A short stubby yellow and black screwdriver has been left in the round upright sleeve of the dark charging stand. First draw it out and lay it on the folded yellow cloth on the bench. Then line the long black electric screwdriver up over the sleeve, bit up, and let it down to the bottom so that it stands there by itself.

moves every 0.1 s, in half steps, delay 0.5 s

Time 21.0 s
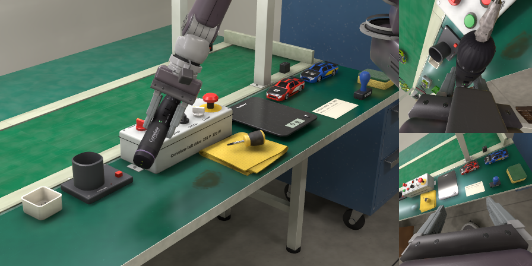C524 R629603640441573535567520571094e676499592 L478638558460590481592538487042e538527562

L442474495547464515500
L444476496550466515500
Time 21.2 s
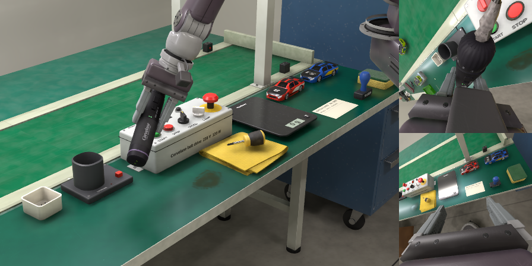C524 R629603640441573535567520571094e676499592 L472634558457590490589544508042e538526558

L447480495551470513500
L453488496550472510500
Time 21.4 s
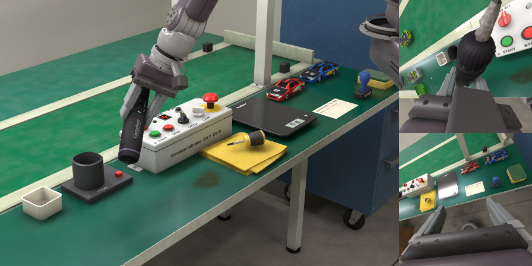C524 R629603640441573535567520571094e676499592 L466630557452587499584547529042e536524555

L459492498551474508500
L471496498543478506500
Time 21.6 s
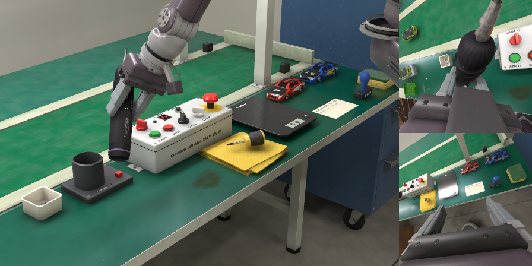C524 R629603640441573535567520571094e676499592 L459627557446584508576544549042e533524551

L482498498536484503500
L492500502524490503500
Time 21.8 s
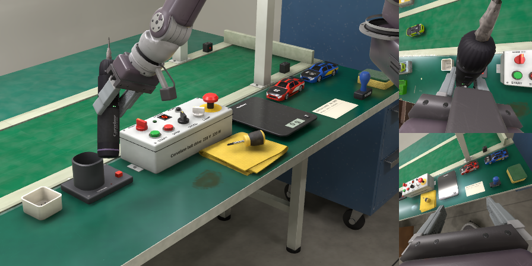C524 R629603640441573535567520571094e676499592 L452625556440578516565537566042e530525548

L497500501513494501500
hold
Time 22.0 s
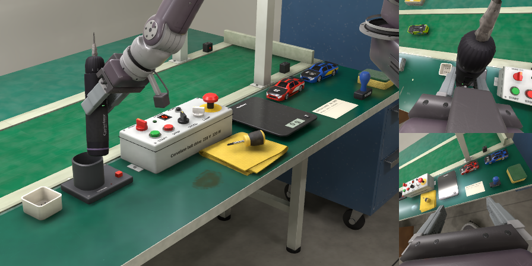C524 R629603640441573535567520571094e676499592 L446624556435572524556525579042e527527545

L503496499502498501500
hold
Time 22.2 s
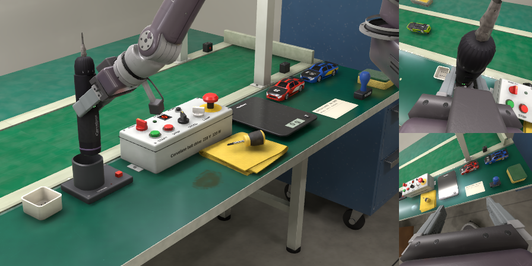C524 R629603640441573535567520571094e676499592 L442624555431566530548511587042e525531542

hold
hold
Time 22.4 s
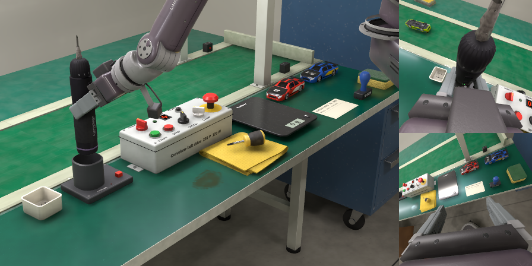C524 R629603640441573535567520571094e676499592 L441624555429562533545503589042e524533541

hold
L503496502
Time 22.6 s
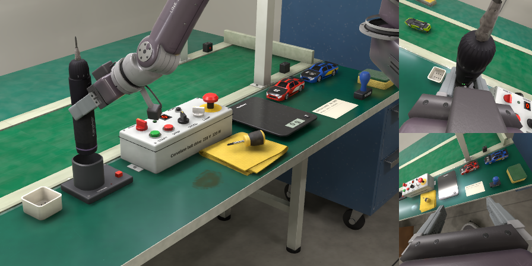C524 R629603640441573535567520571094e676499592 L441624555429561534544501590042e524534541

hold
hold
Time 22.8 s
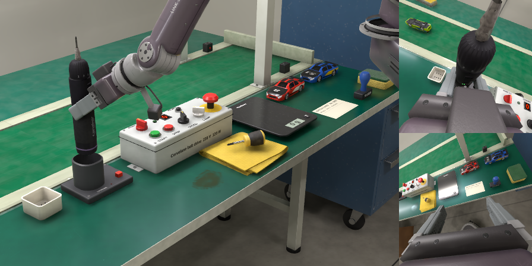C524 R629603640441573535567520571094e676499592 L441624555428561534543501590042e524534541

hold
L503498499
L503502502
L503506502
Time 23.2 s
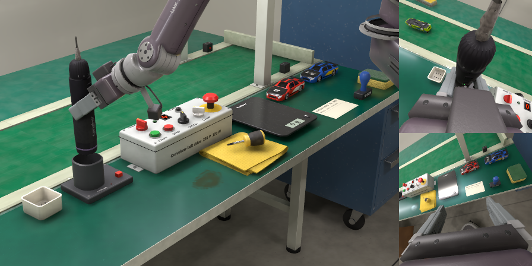C524 R629603640441573535567520571094e676499592 L441624555428561534543501590042e524534541

L502512501
L503520499502500501500
L503528499
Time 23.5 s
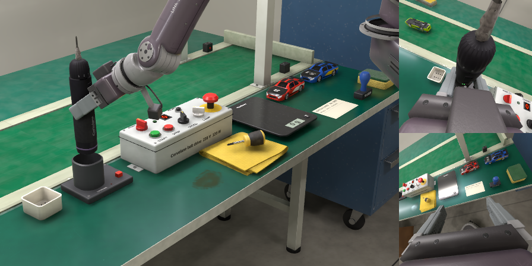C524 R629603640441573535567520571094e676499592 L441624556428561534543501590042e524533541

L503534499
L503538499500500500500
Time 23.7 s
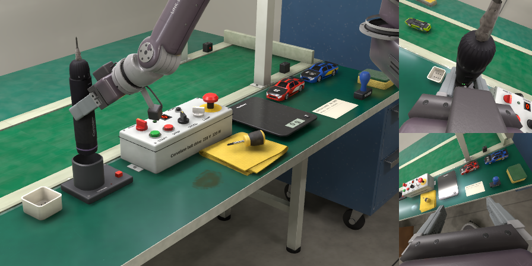C524 R629603640441573535567520571094e676499592 L441625556428561534543501590042e524534541

L504540498
L504538498
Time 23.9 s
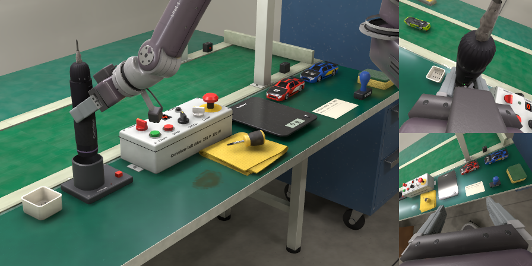C524 R629603640441573535567520571094e676499592 L441626556428561534543501590042e524535541

L503528499
L503516499
